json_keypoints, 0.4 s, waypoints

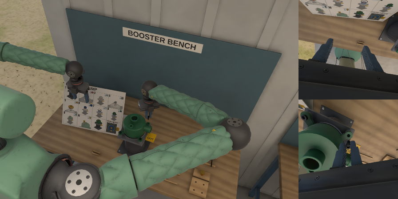R 696 -237 995, -1 -1 -100, 60 -80 0, 12. L 618 146 1061, 0 0 -100, -1 -100 0, 68. Base. Camera -151 -510 1997, 68 22 -70, 34 -94 4
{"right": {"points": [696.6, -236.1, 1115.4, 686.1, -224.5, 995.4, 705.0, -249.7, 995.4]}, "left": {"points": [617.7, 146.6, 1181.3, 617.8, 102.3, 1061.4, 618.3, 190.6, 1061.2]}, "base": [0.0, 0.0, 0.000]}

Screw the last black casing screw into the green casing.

{"right": {"points": [694.7, -237.9, 1096.8, 689.1, -230.5, 976.7, 701.2, -246.5, 976.9]}, "left": {"points": [617.1, 145.2, 1181.9, 617.2, 100.9, 1061.9, 617.7, 189.2, 1061.8]}, "base": [0.1, 0.0, 0.000]}
